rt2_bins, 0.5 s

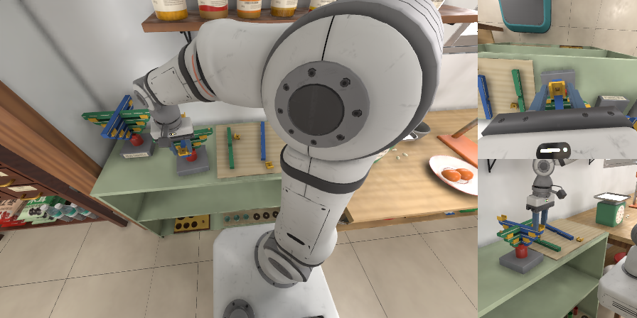R 385 295 199, 9 1 -100, -14 99 0, 39. Base. Camera -1 142 610, 62 -7 -78, -11 -99 0

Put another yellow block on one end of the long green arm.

0 130 108 160 128 130 100 157 128 128 128
